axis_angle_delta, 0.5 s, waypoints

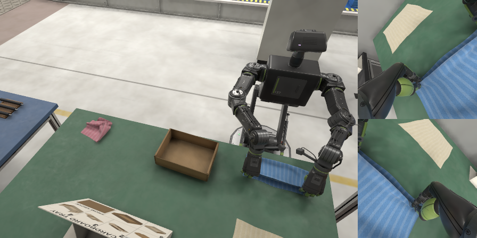R 665 -143 24, -27 -1 -96, 96 5 -27, 0, tips 12 42 121, 21 44 123, 3 50 127, -12 42 119, -28 49 109. L 682 89 23, -23 5 -97, -95 20 23, 0, tips 14 -49 123, 23 -56 127, 4 -52 126, -13 -47 122, -28 -49 109. Base. Camera 1296 -306 1014, -65 -21 -73, -29 96 -2

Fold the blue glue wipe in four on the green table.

right position: 0.5 -0.3 0.0; rotation: -0.87 -0.41 -0.28 0.3; thumb: 0.9 3.1 -1.8; index: -0.3 -1.9 -1.0; middle: 0.3 -1.5 -0.9; ring: 0.0 0.1 0.0; little: 0.0 0.0 0.0
left position: 0.3 0.2 0.0; rotation: 0.72 -0.66 0.23 0.5; gripper: 0.0; thumb: 0.7 -3.6 -2.4; index: -0.5 3.0 -1.5; middle: 0.1 1.3 -0.7; ring: 0.0 0.0 0.0; little: 0.0 0.0 0.0
base: 0.0 0.0 0.0
